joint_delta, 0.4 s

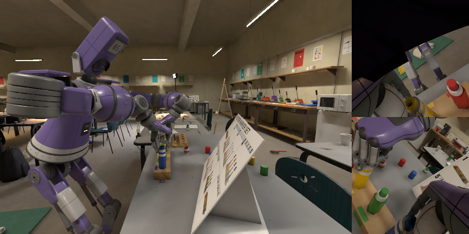R joints 116 52 -99 122 60 -53 44, 476 -83 942, 0 0 -100, 79 61 0, 14, tips 16 26 124, 16 66 125, 7 45 63, -10 43 56. L joints 106 25 -82 80 115 -104 -107, 444 70 941, 0 0 -100, 97 25 0, 14, tips 21 -27 124, 15 -66 125, 7 -45 63, -11 -43 56. Torso joints 423. Base. Camera 649 -716 1181, -17 97 -15, 99 17 -1

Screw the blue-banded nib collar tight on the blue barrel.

R500500500500499500501498t499499500i500500500m500500500r500500500 L497507504505501509515498t493500500i500500500m500501501r500500500 B500500500
